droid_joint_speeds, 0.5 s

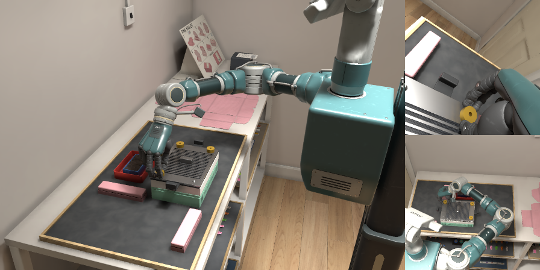R joints 78 33 -82 95 100 -61 -34, 508 39 110, -1 0 -100, -1 100 0, 19, tips 15 28 125, 24 61 126, 6 63 125, -10 40 65, -21 39 59. Torso joints 654. Base. Camera 21 855 743, 35 -81 -48, -91 -41 2

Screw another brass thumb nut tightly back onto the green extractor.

[0.01, 0.00, 0.00, 0.02, -0.01, 0.00, 0.01, 0.97, 0.001, 0.014, -0.007, -0.001, -0.006, -0.003, 0.000, -0.009, -0.003, 0.000, 0.000, -0.008, 0.001, 0.000, -0.007, 0.000, 0.000, 0.000, 0.000]
